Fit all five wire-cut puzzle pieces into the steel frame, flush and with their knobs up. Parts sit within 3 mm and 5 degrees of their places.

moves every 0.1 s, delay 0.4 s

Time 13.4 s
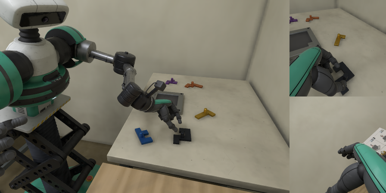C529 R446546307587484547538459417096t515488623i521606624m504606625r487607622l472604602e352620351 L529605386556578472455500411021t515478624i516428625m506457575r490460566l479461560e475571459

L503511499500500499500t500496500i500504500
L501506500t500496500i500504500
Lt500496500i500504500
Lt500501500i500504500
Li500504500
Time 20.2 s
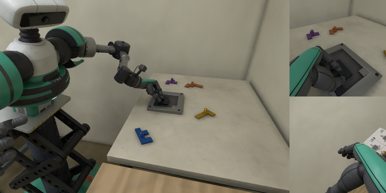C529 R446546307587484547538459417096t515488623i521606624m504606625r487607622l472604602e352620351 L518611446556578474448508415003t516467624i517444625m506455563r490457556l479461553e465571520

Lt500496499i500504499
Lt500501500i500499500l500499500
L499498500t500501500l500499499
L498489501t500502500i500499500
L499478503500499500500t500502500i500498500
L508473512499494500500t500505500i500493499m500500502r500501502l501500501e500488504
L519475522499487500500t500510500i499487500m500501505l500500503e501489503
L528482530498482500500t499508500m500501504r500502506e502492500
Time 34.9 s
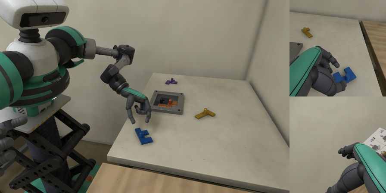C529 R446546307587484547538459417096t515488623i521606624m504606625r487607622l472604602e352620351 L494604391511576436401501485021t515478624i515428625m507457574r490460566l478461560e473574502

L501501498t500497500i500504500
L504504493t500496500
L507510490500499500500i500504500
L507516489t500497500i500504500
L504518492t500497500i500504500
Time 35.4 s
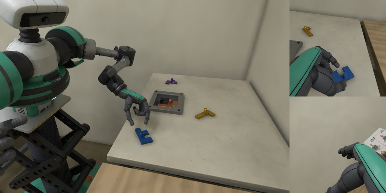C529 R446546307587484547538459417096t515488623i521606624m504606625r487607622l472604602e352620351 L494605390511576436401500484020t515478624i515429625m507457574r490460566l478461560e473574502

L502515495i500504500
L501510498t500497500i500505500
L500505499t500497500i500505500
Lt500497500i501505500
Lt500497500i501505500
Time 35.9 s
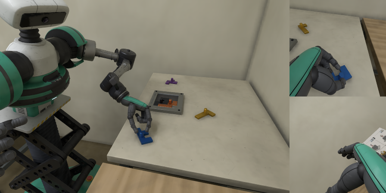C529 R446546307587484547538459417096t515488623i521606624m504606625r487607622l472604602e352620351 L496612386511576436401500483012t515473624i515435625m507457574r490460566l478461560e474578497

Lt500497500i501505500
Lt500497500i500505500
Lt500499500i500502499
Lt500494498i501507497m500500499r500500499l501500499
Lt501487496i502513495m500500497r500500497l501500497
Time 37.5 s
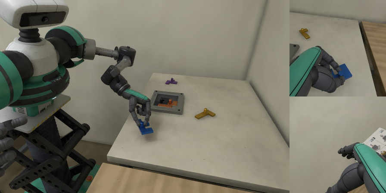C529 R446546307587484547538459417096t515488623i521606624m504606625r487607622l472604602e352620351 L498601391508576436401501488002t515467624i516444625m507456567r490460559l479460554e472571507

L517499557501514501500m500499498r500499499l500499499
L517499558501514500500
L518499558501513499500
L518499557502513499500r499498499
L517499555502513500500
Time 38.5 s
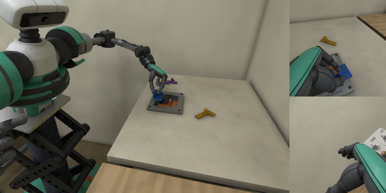C529 R446545307587484547538459417096t515488623i521606624m504606625r487607622l472604602e352620351 L515599447481580443405500531003t515467624i516444625m507455563r490457555l478458551e440559544

hold
hold
Ll501501502
hold
hold
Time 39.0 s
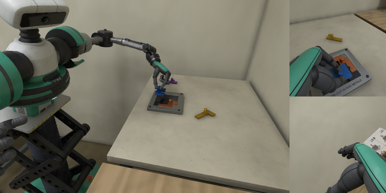C529 R446546307587484547538459417096t515488623i521606624m504606625r487607622l472604602e352620351 L518601458477580444408501540003t515467624i516444625m507455563r489457555l478458551e439559544

Ll501501501
hold
Ll501501501
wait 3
L501503501499500502500
L501508502498500503500
L501514502498501503500
L501516501498501502500
L501514500
L500510500
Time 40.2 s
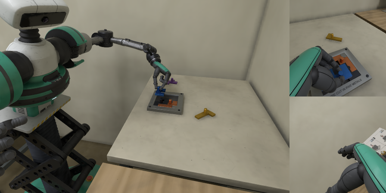C529 R446546307587484547538459417096t515488623i521606624m504606625r487607622l472604602e352620351 L518602458475579444408499540003t515467624i516444625m507455563r489457556l479460553e439559544

hold
L500501501
hold
hold
hold
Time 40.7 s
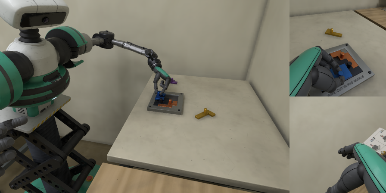C529 R446546307587484547538459417096t515488623i521606624m504606625r487607622l472604602e352620351 L518608458473577442409498541003t515467624i516444625m507455563r489457556l479460553e440560544

L499499500500499499500
L499500500500498498500
L499502500500498498500
L499503500500499498500
L500502500
L501501501
L500501501
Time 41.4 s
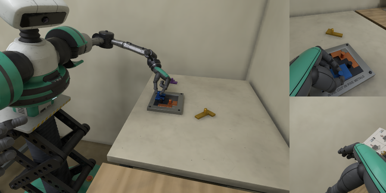C529 R446546307587484547538459417096t515488623i521606624m504606625r487607622l472604602e352620351 L518609458475578442408500539003t515467624i516444625m507455563r489457556l479460553e439560544

L498501501
L498501500
L499501499
L501501499
L501501499
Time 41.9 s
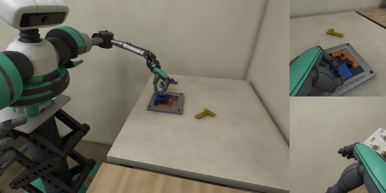C529 R446546307587484547538459417096t515488623i521606624m504606625r487607622l472604602e352620351 L518609458477578442408501539003t516467624i516444625m507455563r489457556l479460553e439560544

L500502500500499500500
L499503500
L499504501
L500504501
hold
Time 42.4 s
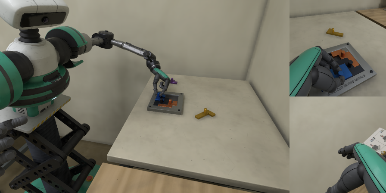C529 R446546307587484547538459417096t515488623i521606624m504606625r487607622l472604602e352620351 L518610458476578442408501539003t515467624i516444625m507455563r489457556l479460553e439560544

L500501500
hold
hold
L500500500t501493498i502507498
L500499500t500501500i500501500
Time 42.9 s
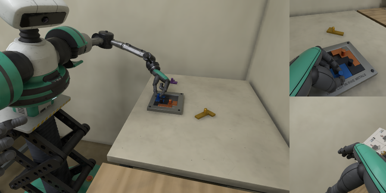C529 R446546307587484547538459417096t515488623i521606624m504606625r487607622l472604602e352620351 L518612458477578442408501538004t516468624i516443626m507455563r489457556l479460553e439561544

Li500499500
L500498500t500501500i499499500
L500489501t500502500i499498500
L502479502500499500500t500503500i499497500
L509473498500493500500t500508500i499489499m500501504r500502503l500500502
L516475492500486500500t500508501i500488500r500501503l500501504
L520483486499482500500t500505500i500491500m499501508r500502506e509496496
L522492484499480500500t500502500r500501504l501501503
L522497482500480500500m500500506r500500504l501500502
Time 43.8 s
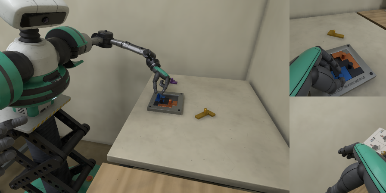C529 R446545307587484547538459417096t515488623i521606624m504606625r487607622l472604602e352620351 L519605459479578441406501535011t515473624i515438625m507456563r490457557l478460553e438559544

L522498482500479500500m500500502r500500502l501500502
L523499482500479500500m500500502r500500502
L523500483499479500500r500500502
L523501482499479500500r500500502
L522502482499479500500m500499501
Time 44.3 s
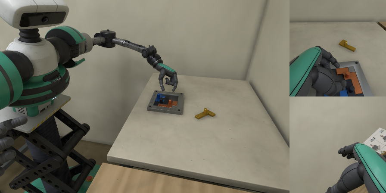C529 R446546307587484547538459417096t515488623i521606624m504606625r487607622l472604602e352620351 L531600450499578437400501503020t515478624i515428625m506457573r490459563l479461558e445559541

L523503482500479500500r500501501
L523504482500478500500
L523505482500478500500
L522505481500479499500
L522505481500479499500e526506462
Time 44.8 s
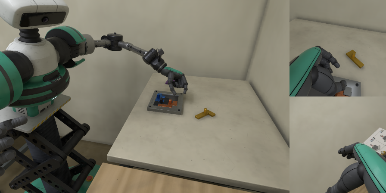C529 R446546307587484547538459417096t515488623i521606624m504606625r487607622l472604602e352620351 L543601442521576439405500468021t515478624i515428625m506456574r490459566l479461559e457563531

L522506481500479500500e525504459
L521506483500480500500
L519506485500483500500
L514504488500487500500
L508503492500491500500
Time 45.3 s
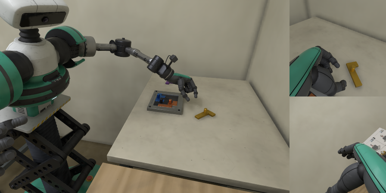C529 R446546307587484547538459417096t515488623i521606624m504606625r487607622l472604602e352620351 L555603433542576450423501437021t515478624i515428625m506456574r490460566l479461559e470566513

L503501497
L501500500
hold
hold
hold
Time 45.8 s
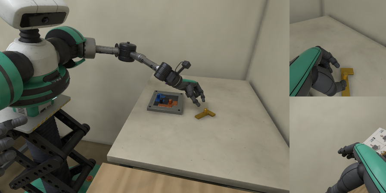C529 R446546307587484547538459417096t515488623i521606624m504606625r487607622l472604602e352620351 L562605428551576459437500422021t515478624i515428625m506456574r490460566l479461559e475568500

L506504498t500496500i500505500
L512508497
L513515497t500496500i500505500
L510518497t500497500i500505500
L506517497t500497500i500505500
L503512498500499499500t500497500i500505500
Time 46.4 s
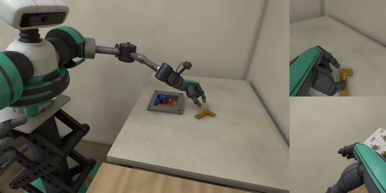C529 R446545307587484547538459417096t515488623i521606624m504606625r487607622l472604602e352620351 L564606427551576459437500423016t515475624i515432625m506456574r490460566l479461559e476569498

Lt499496500i500505500
L500503500i500505500
Lt500496500i501506500
Lt501496500i501506500
Lt501500500i500502500
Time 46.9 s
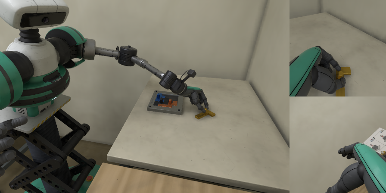C529 R446546307587484547538459417096t515488623i521606624m504606625r487607622l472604602e352620351 L567613426551576459437501422008t515470624i516439626m506456574r490460566l479461559e476572494

L500499500t501494498i501507497m500500499r500500499
L500498500t501488496i502513495m500500497r500500497l500499498
L500496500t501484495i503516494l501500497e501495500
L500490500i503515494m500500497r500500497l501499497
L499482501t502484495i503516494m500500497r500500497l501499497
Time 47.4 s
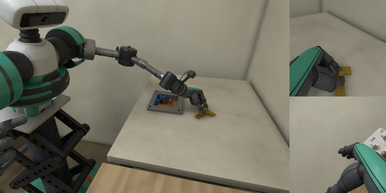C529 R446546307587484547538459417096t515488623i521606624m504606625r487607622l472604602e352620351 L567613426551576459437501422004t515469624i516443626m506456574r490460566l479461559e476572494

L497472503500502500500m500500497
L494465508500505500500m500500497r500500497l500500498
L487471518500511500500
L480482528499516500500t504484495m500500497r500499497l500500498e482490550
L476493533499519500500e475492556
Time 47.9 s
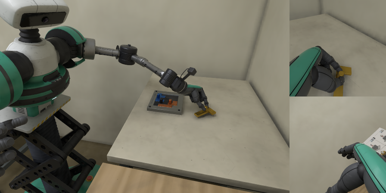C529 R446546307587484547538459417096t515488623i521606624m504606625r487607622l472604602e352620351 L567607426551576459437501423002t514467624i518444626m506456569r490460561l479460555e476569495

L475496533499520500500m500500497r500499498l500499498e471493553
L475500533500520500500e468495549
L476499532499520500500e465493545
L476499532499520500500t504484495m500499499r500499499l500499499e464491540
L475498533499520500500
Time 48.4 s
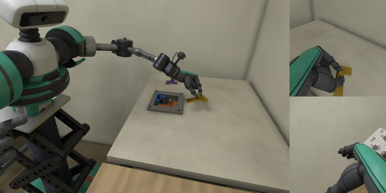C529 R446546308587484548538459417096t515488623i521606624m504606625r487607622l472604602e352620351 L557599438539575447419501441002t514467624i518444626m506456565r490459557l479460552e468565518

L475499533499520500500
L476500532499520500500
L479501529499518500500
L482502525499515500500
L487504518499511500500
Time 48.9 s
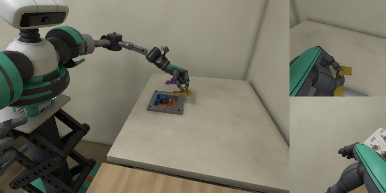C529 R446545307587484547538459417096t515488623i521606624m504606625r487607622l472604602e352620351 L545599454520575437404501471003t515467624i518444626m506455563r490458556l478458550e450561537

L492506511499507500500
L496505505
Lt505484495i501515494r499499500
hold
hold
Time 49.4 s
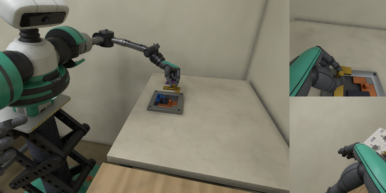C529 R446545307587484547538459417096t515488623i521606624m504606625r487607622l472604602e352620351 L536600465505574433400501493003t515467624i518444626m506455563r490458556l478458550e440559544

Ll501501502
Lt502484495
hold
Lt501484495l501501501
Ll501501501
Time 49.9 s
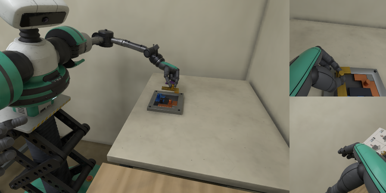C529 R446546307587484547538459417096t515488623i521606624m504606625r487607622l472604602e352620351 L536601465505574433400501494003t517468624i516444626m506455563r489457556l478459551e439559544

hold
hold
hold
hold
L500501500500503499500
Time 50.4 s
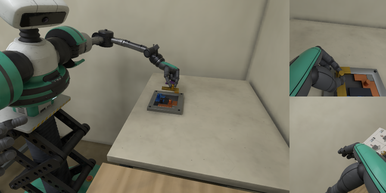C529 R446546307587484547538459417096t515488623i521606624m504606625r487607622l472604602e352620351 L536601465505574433400501494003t516468624i516444626m506455563r489457557l479460552e439559544

L500504501499506498500
L500510501499506497500
L501515501499505497500
L500516501499503499500
L500512500
hold
L500501500
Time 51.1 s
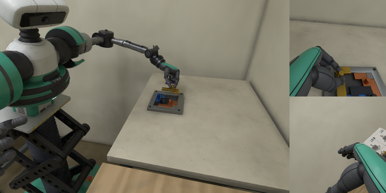C529 R446546307587484547538459417096t515488623i521606624m504606625r487607622l472604602e352620351 L536604465502573432400504501003t516468624i516444626m506455563r489457557l479460552e440560544

hold
hold
L499499500
L499500500
L500502500
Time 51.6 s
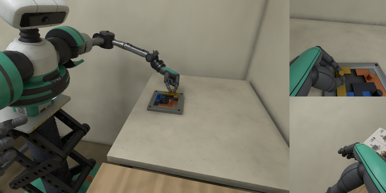C529 R446546307587484547538459417096t515488623i521606624m504606625r487607622l472604602e352620351 L536609465501573431400504503003t516468624i516444626m506455563r489457557l479460552e440560543

hold
L501501501
L500501501
L499500501
L497500500
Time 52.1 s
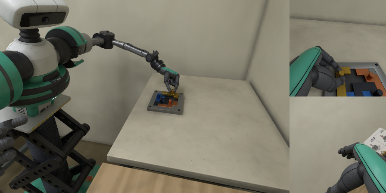C529 R446546307587484547538459417096t515488623i521606624m504606625r487607622l472604602e352620351 L536609465501573432400504503003t516468624i516444626m506455563r489457557l479460552e441561543

L498500499
L499500498
L501500498
L501501500500499499500
L501502501500498499500
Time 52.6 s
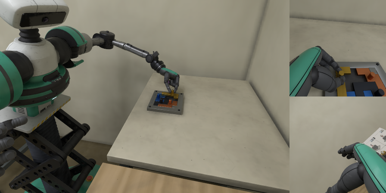C529 R446546307587484547538459417096t515488623i521606624m504606625r487607622l472604602e352620351 L536610466501573431400504503003t516467624i516444626m506455563r489457557l479460552e440561543

L500503502
L500503502
L500503501
hold
hold
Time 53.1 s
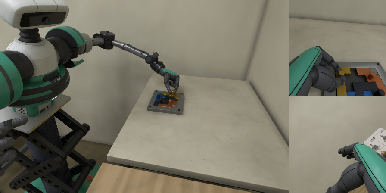C529 R446546307587484547538459417096t515488623i521606624m504606625r487607622l472604602e352620351 L536611465503573432400505501003t516468624i516444626m506455563r489457557l479460552e440561543

hold
Lt501492498i501508498l500501501
Lt500499500i500500501l500500501
L500499500t500501500i500499500l500499500
L500498500t500501500i500499499l500499500
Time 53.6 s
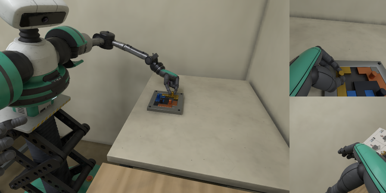C529 R446546307587484547538459417096t515488623i521606624m504606625r487607622l472604602e352620351 L536612466503573432400505501003t516468624i516444626m506455563r489457557l479460552e440561543

L500489501t500502500i500498499
L500479506500499500500t500502499i499497499
L499472519501494501500t500508499i499489499m500502503r500502503l501500502
L499474534502488501500t499510500i499486500m500501504r500501504l501500503
L498481544502483501500t499506500m500501508r501502506l501500503
